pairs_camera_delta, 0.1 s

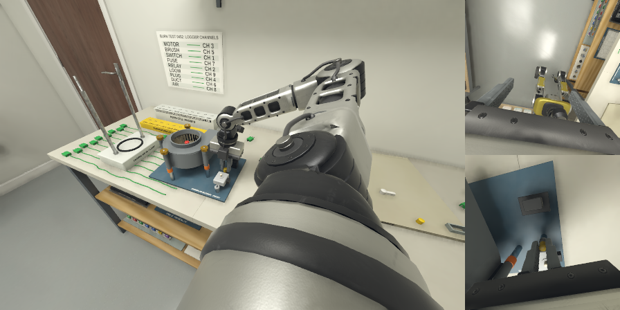R -26 49 638, -6 77 64, 94 26 -22, 14. L -304 121 -72, 0 79 62, 40 -56 72, 110. Base. Head -66 38. Camera 493, 0 -79 -61

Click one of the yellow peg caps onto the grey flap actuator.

R: position x=+0 y=+4 z=+3 grip=-14 | L: position x=+0 y=+0 z=+0 | base forward=+0 left=+0 turn_left=+0.0 | head pan=+0.1 tilt=+0.0
